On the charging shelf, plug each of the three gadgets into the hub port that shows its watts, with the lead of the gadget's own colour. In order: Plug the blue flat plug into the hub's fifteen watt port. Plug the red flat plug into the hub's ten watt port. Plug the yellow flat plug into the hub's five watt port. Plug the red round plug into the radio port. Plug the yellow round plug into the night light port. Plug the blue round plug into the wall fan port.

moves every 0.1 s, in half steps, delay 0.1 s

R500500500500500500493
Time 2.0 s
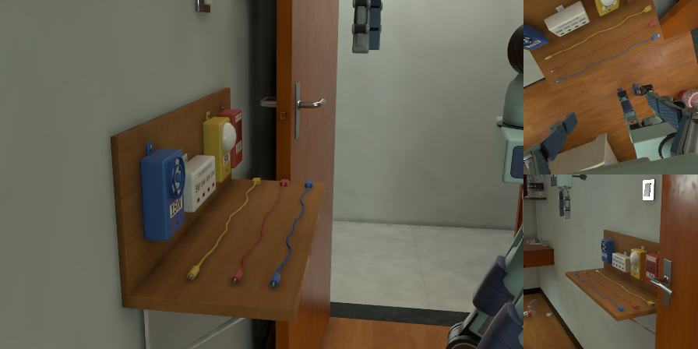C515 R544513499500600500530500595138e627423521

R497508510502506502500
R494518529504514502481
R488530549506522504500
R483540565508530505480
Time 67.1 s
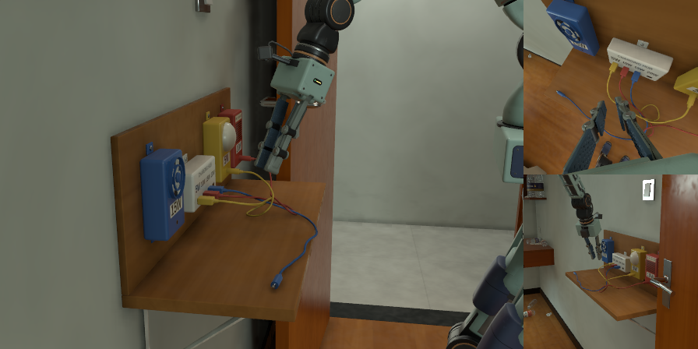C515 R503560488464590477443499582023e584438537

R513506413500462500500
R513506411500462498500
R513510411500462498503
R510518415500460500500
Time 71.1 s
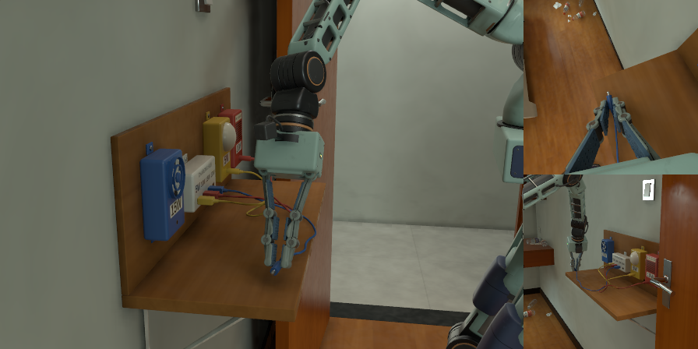C515 R505581444487590459405500531010e558463529

R500454502502536500500
R498458502502536500500
R498460500500536500500
R496464502500536500500
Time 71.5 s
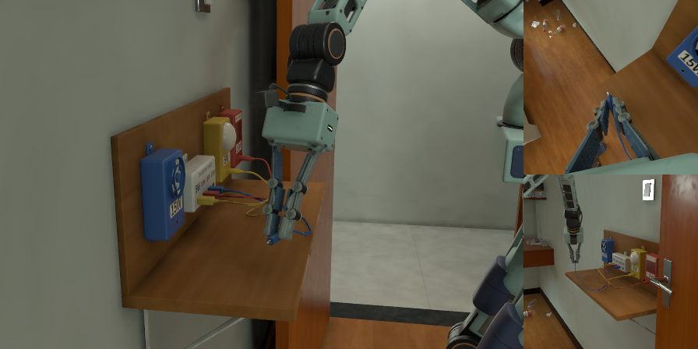C515 R505571444477590464417500555010e568451520

R492468505500538500500
R488474505500538502500
R486482505500536502500
R482488505500536500500
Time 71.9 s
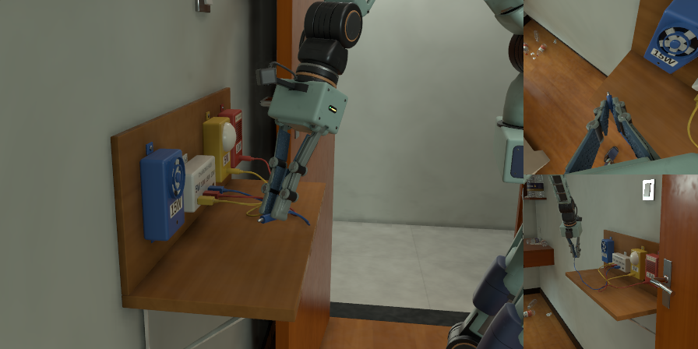C515 R504565445467590472435500576010e576444510

R478492506500536500500
R475498508500538502500
R473502508500538502500
R471506508500536502500
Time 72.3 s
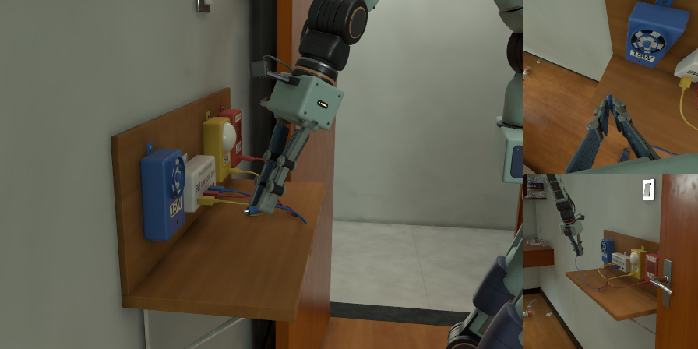C515 R499564447461590482459500591010e579444500

R467510509500536502500
R467514509502536500500
R466516507500536500500
R465518509500538502500
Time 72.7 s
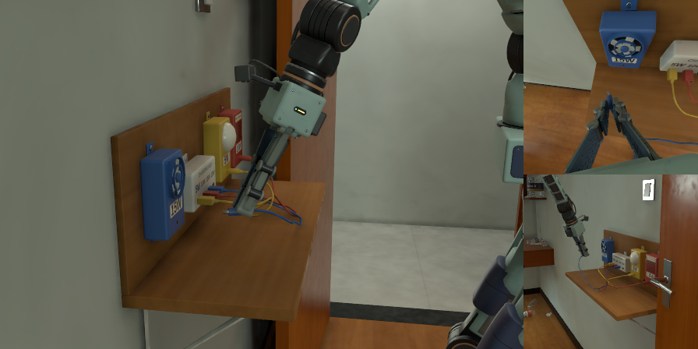C515 R492566449458590494485500599010e578449491

R465518511500536502500
R461518509500532502500
R457518511500528502500
R462516507500516500500
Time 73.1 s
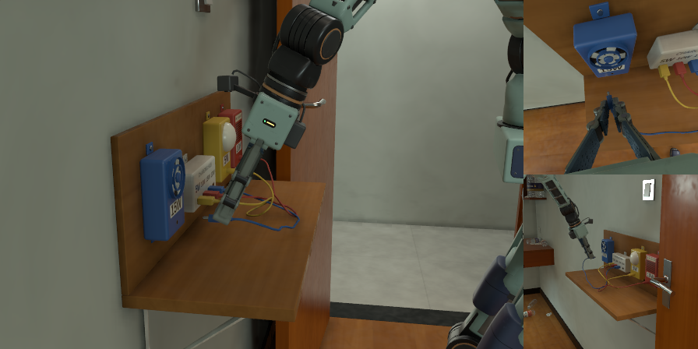C515 R483570451457590505511500599010e574457483

R470510506500506500500
R482506503
hold
R498500500
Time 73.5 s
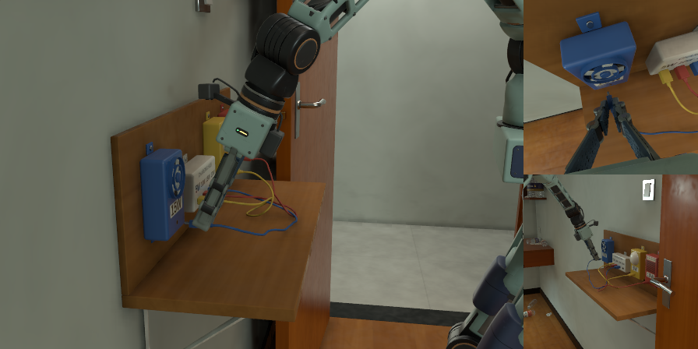C515 R478573452457590507516500599010e572460483

hold
hold
hold
hold
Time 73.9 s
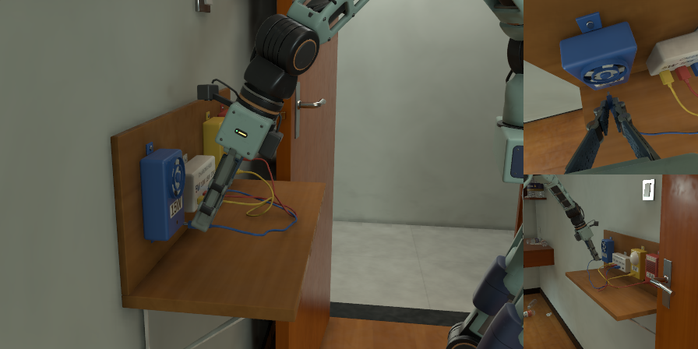C515 R478572452457590507516500599010e571460483

R500500502
R498500506
R497498508
R497498508
R499500508
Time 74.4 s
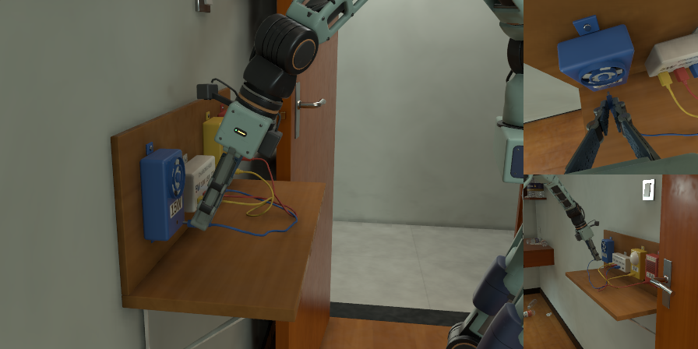C515 R477572453457590507516500599010e571460483

R497500508
R494500506
R490500503
R490500501e491504509
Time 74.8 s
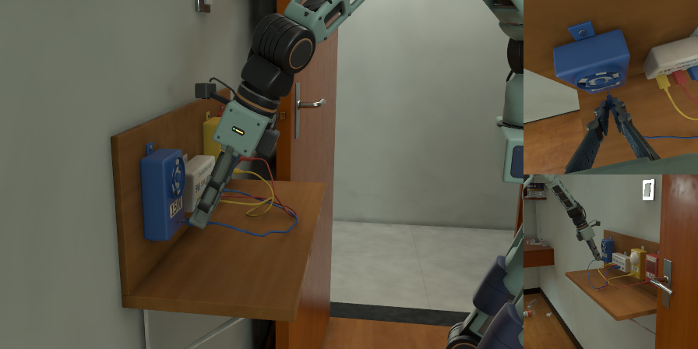C515 R476572455457590507516500599010e571460484

R488500501
R488500503
R490500503
R486498503
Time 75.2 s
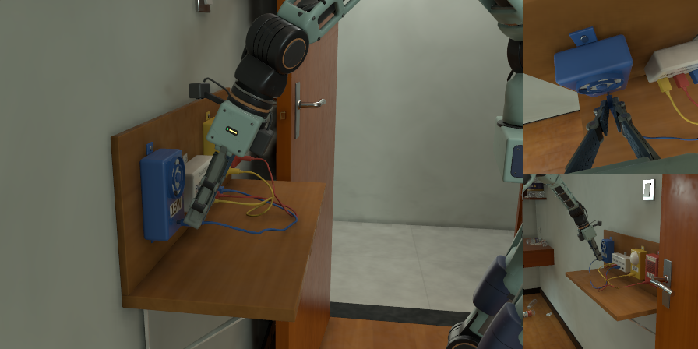C515 R474572455458590507516500599010e569461486

R484498503
R482498503
R478498504
R476498504
